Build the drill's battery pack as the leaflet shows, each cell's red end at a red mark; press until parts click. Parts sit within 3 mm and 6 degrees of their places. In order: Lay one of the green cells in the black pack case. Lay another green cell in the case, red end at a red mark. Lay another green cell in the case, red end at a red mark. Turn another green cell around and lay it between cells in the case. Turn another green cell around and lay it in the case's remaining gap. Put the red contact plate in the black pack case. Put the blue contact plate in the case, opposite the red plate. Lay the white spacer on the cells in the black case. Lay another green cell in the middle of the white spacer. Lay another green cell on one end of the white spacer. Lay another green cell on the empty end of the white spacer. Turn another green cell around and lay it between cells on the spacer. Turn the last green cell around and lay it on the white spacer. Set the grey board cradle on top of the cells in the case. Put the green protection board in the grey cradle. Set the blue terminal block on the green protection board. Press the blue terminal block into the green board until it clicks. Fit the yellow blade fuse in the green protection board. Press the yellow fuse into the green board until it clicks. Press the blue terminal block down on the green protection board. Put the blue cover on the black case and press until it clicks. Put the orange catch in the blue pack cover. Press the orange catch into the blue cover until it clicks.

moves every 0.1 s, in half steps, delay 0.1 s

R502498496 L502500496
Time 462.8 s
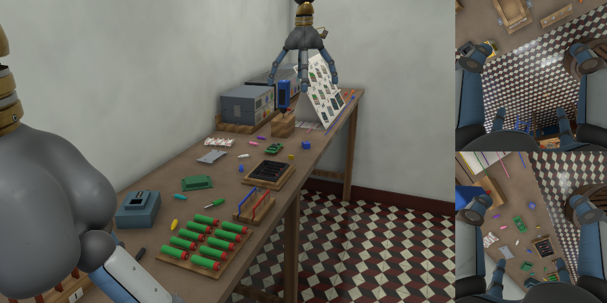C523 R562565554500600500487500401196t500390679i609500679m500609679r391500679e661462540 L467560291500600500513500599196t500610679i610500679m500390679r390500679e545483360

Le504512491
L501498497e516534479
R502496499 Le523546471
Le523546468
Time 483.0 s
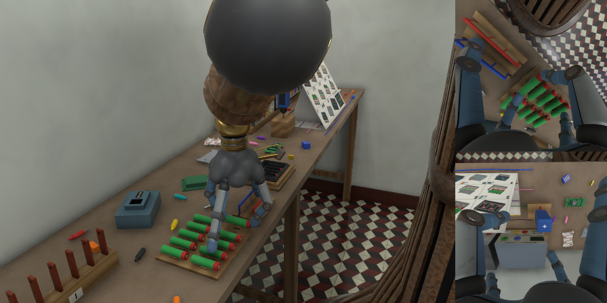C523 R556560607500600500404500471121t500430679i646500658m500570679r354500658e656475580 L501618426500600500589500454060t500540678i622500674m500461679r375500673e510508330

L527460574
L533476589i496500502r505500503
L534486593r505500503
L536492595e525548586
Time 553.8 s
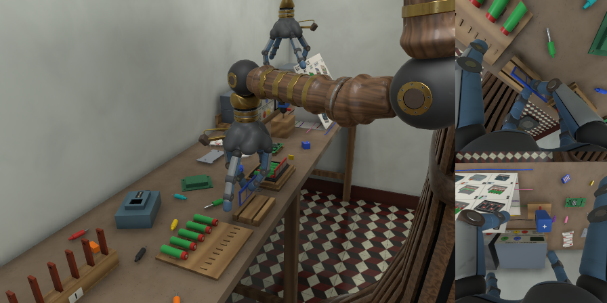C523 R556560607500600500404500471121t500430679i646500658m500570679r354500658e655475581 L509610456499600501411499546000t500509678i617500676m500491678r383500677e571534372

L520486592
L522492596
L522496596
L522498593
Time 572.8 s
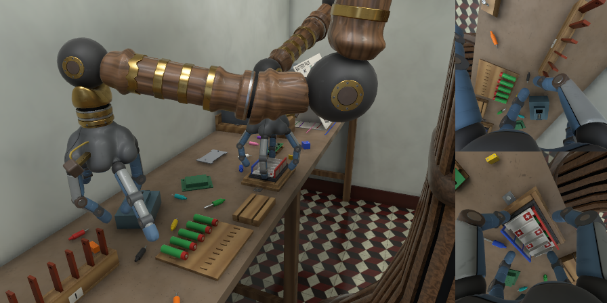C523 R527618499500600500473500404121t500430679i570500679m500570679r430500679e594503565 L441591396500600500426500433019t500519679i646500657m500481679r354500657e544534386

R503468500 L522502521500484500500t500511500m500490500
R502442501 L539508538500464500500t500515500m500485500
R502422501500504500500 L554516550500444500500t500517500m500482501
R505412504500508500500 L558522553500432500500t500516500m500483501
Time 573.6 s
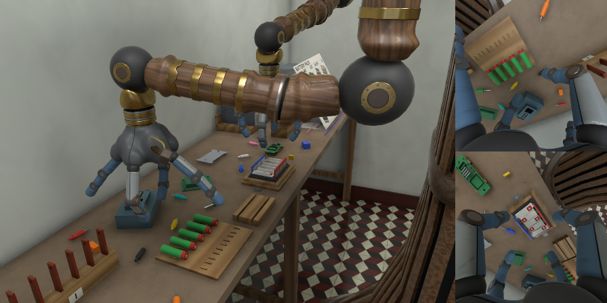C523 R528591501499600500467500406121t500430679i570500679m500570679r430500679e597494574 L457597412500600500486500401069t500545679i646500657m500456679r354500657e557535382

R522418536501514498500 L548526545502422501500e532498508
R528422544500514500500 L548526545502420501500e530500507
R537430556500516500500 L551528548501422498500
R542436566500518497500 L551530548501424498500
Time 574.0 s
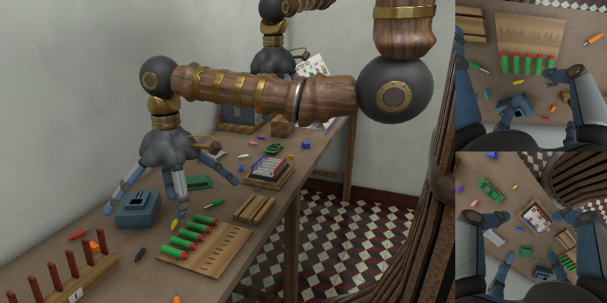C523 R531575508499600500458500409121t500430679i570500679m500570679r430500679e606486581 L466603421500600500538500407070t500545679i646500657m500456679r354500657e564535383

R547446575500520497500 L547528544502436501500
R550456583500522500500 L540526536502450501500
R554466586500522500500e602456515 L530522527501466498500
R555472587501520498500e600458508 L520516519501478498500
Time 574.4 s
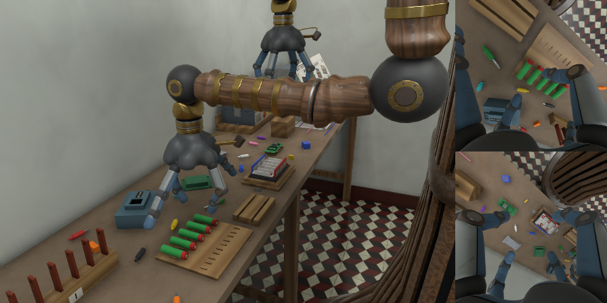C523 R542561526499600500444499417121t500430679i570500679m500570679r430500679e625476588 L478610432500600499582500443070t500545679i646500657m500456679r354500657e569534382

R554480589501520498500 L512512510503488500500
R554486589500520497500 L507508504502494501500
R554488589500520500500 L503504500500496500500
R555492590500520500500
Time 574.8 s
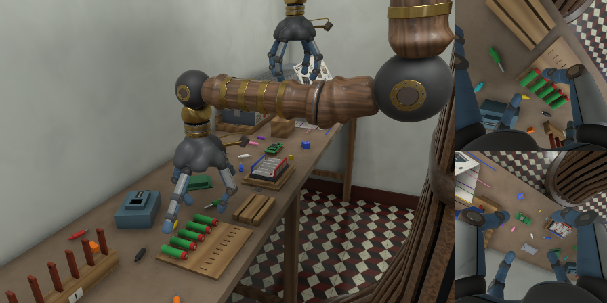C523 R554557546500600500432500427121t500430679i570500679m500570679r430500679e647466588 L481613436500600500588500453070t500545679i646500657m500456679r354500657e570534382

R555496590501520498500 L501500498
R555498590501518498500
R554500592500518500500
R554502589500516500500
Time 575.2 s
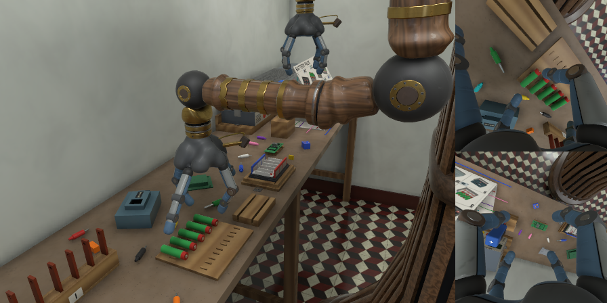C523 R566556567500600500422500438121t500430679i570500679m500570679r430500679e665458585 L481613436500600500589500454070t500545679i646500657m500456679r354500657e570534383

R554504586503514500500
R550508581503512500500
R542512566500510500500
R532514550500508500500
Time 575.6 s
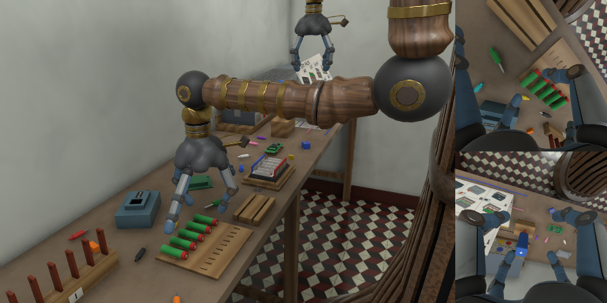C523 R578557586500600499415500447121t500430679i570500679m500570679r430500679e676452580 L481613436500600500589500454070t500545679i646500657m500456679r354500657e570534383

R520514532
R510512516503502500500
R505506504
hold
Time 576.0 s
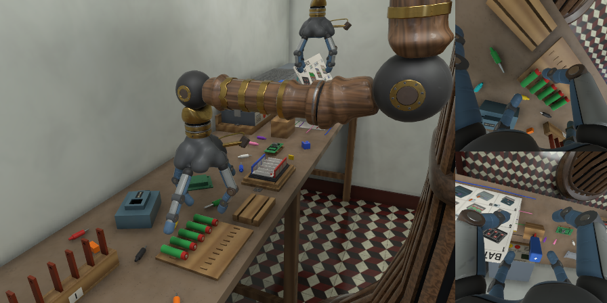C523 R582561595500600499413499451121t500430679i570500679m500570679r430500679e678452578 L481613436500600500589500454070t500545679i646500657m500456679r354500657e570534383

hold
hold
R503498497
hold
hold
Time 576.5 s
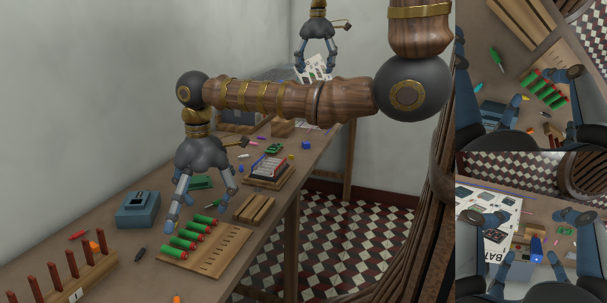C523 R583561595500600500413500451121t500430679i570500679m500570679r430500679e678453578 L481613436500600500589500454070t500545679i646500657m500456679r354500657e570534383

R501498496
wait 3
L500510497
L500520497
L500526497
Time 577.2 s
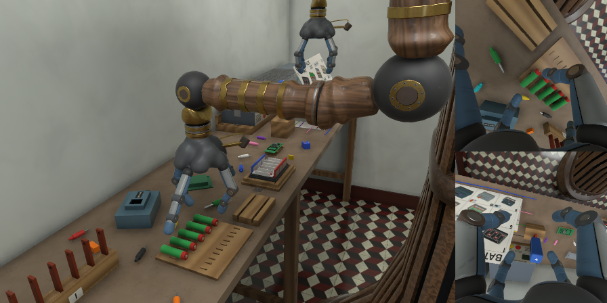C523 R583561595500600500413500451121t500430679i570500679m500570679r430500679e678453578 L481613436500600500589500454070t500545679i646500657m500456679r354500657e570534383

L498530499
L498526499
L500518497
L501512498
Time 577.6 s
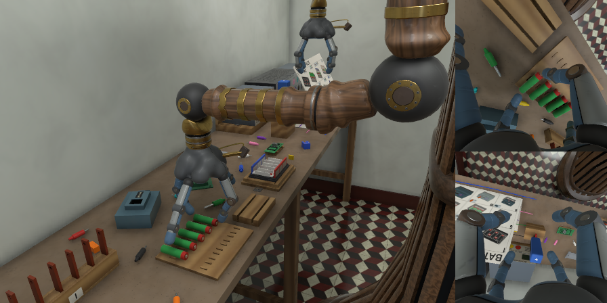C523 R583561595500600500413500451121t500430679i570500679m500570679r430500679e678453578 L480620436500600500589500454070t500545679i646500657m500456679r354500657e569535383

L501506498
hold
hold
Lt500494500m500507500
hold
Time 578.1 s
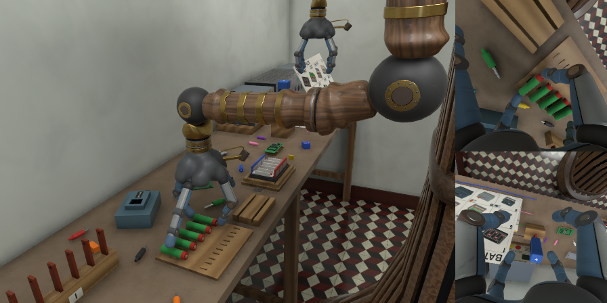C523 R583561595500600500413500451121t500430679i570500679m500570679r430500679e678453578 L480622436500600500589500454070t500545679i646500657m500456679r354500657e568535383

Lt500494500
Lt500498500m500503499
Lt500496498i499500502m500507497r502500502
Lt500493497i496500504m500512495r506500505
Lt500491496i492500506m500514494r508500506
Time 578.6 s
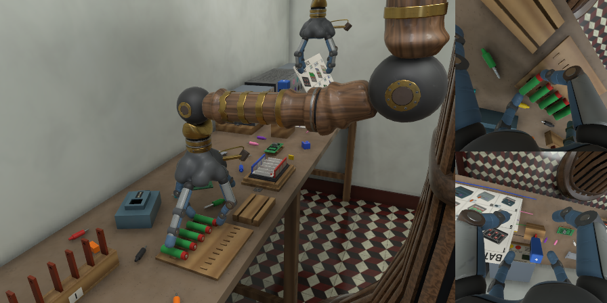C523 R583561595500600500413500451121t500430679i570500679m500570679r430500679e678453578 L480622436500600500589500454061t500540680i646500657m500460680r354500658e568535383

Li492500506r508500506
Lt500491496i492500506r508500506
Li492500506r508500505
Lt500491497i492500505m500513496r508500505
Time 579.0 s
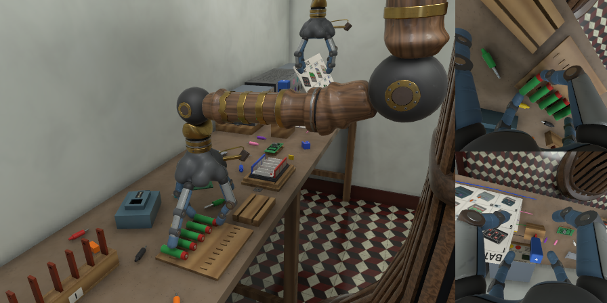C523 R583561595500600500413500451121t500430679i570500679m500570679r430500679e678453578 L480622436500600500589500454059t500540679i638500664m500461679r362500664e568535383

Li492500505r508500505
Li492500505r508500505
L500492497i492500505r508500504
L500480497i491500505r508500504
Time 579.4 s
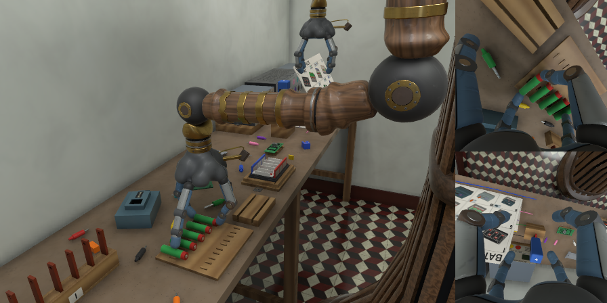C523 R583561595500600500413500451121t500430679i570500679m500570679r430500679e678453578 L480622436500600500589500454059t500540679i628500671m500461679r373500671e568535383

L507458504i491500504r507500504
L516432516
L528426536i496500502r504500503
L544440557
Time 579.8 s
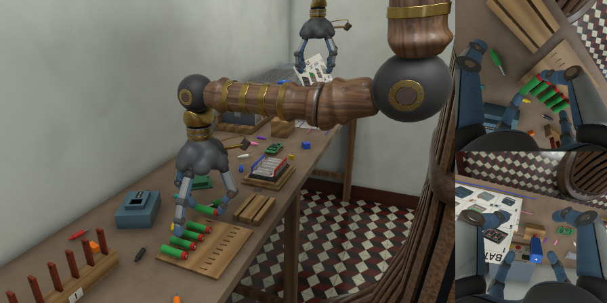C523 R583561595500600500413500451121t500430679i570500679m500570679r430500679e678453578 L481615437500600500589500454059t500540679i618500676m500461679r381500675e570534382

L558460571
L561474579
L563484584
L565490582
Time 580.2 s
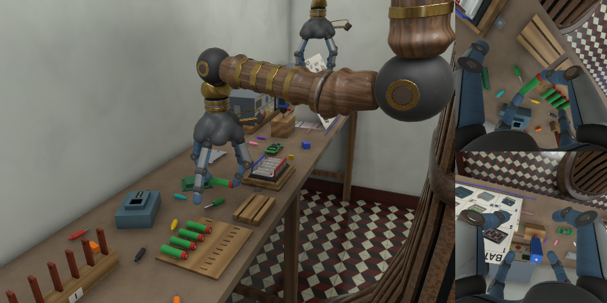C523 R583561595500600500413500451121t500430679i570500679m500570679r430500679e678453578 L493603453500600500589500454059t500540679i616500677m500461679r384500677e570534383

L563494581
L563498581
L562500582
L564502582
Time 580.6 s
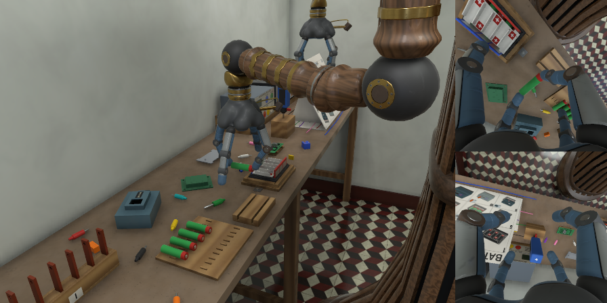C523 R583561595500600500413500451121t500430679i570500679m500570679r430500679e678453578 L507602472500600499589500454059t500540679i616500677m500461679r384500677e566535386

L563504581
L558506577
L550510568
L540516552
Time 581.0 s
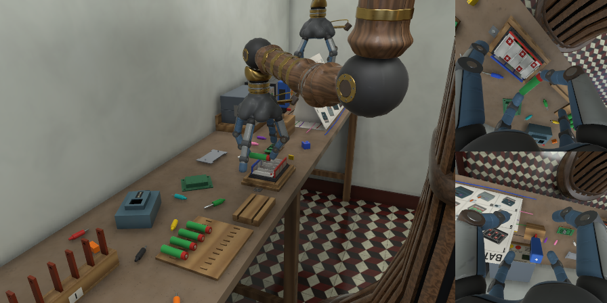C523 R583561595500600500413500451121t500430679i570500679m500570679r430500679e678453578 L519603488500600499589500454059t500540679i616500677m500461679r384500677e557535392

L529516534
L516514518
L506510508
hold
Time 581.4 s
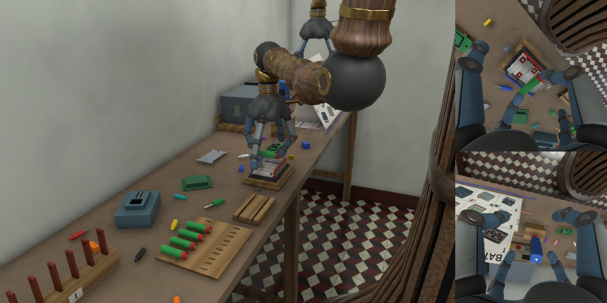C523 R583561595500600500413500451121t500430679i570500679m500570679r430500679e678453578 L527607499500600499589500454059t500540679i616500677m500461679r384500677e552534398

hold
hold
hold
hold
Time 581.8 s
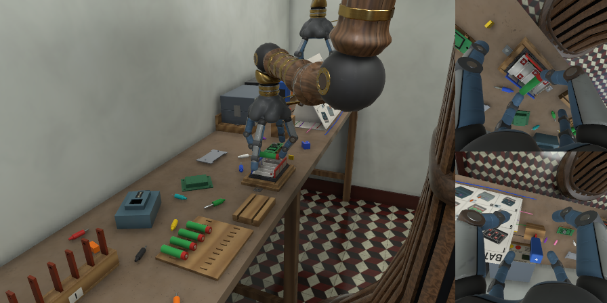C523 R583561595500600500413500451121t500430679i570500679m500570679r430500679e678453578 L527607499500600500589500454059t500540679i616500677m500461679r384500677e551534398

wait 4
L500506497
L498512499502500501500
L498516499
L501516498
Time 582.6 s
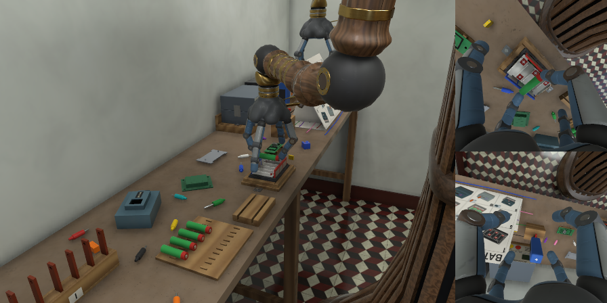C523 R583561595500600500413500451121t500430679i570500679m500570679r430500679e678453578 L527609499500600500589500454059t500540679i616500677m500461679r384500677e552534398

L501512498
L500508497t500493498m501510497
Lt500498499m500503499
Lt500501500m500499500
